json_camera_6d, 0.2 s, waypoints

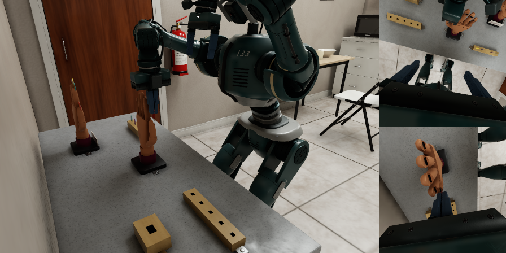R -113 -53 831, 3 92 38, 85 -22 47, 1. L 32 -239 865, -13 95 29, -54 -32 78, 109. Base. Camera 510, -3 -92 -40
{"right": {"position": [-0.113, -0.053, 0.831], "rotation": [-0.520, -0.314, 0.794, 0.854, -0.225, 0.470], "gripper": 0.001}, "left": {"position": [0.032, -0.239, 0.865], "rotation": [-0.828, 0.057, -0.558, -0.545, -0.319, 0.776], "gripper": 0.109}, "base": [0.000, 0.000, 0.000]}

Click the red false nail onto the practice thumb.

{"right": {"position": [-0.119, -0.047, 0.832], "rotation": [-0.520, -0.314, 0.794, 0.853, -0.225, 0.470], "gripper": 0.000}, "left": {"position": [0.032, -0.239, 0.865], "rotation": [-0.828, 0.057, -0.558, -0.545, -0.319, 0.776], "gripper": 0.109}, "base": [0.000, 0.000, 0.000]}
